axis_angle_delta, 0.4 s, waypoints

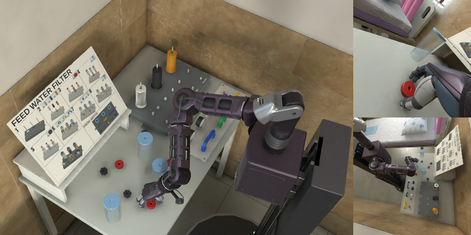R 386 90 9, 0 0 -100, 88 47 0, 49, tips 13 9 104, 20 70 106, 5 70 106, -9 34 56, -18 32 50. Base. Camera 164 738 1475, 14 -58 -80, -94 -33 7

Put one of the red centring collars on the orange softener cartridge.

position: -0.1 0.0 0.1; gripper: 3.7; thumb: 0.0 0.5 0.0; index: 0.0 -0.6 0.0; middle: 0.0 -0.7 0.0; ring: 0.0 0.0 0.0; little: 0.1 0.0 -0.1
base: 0.0 0.0 0.0
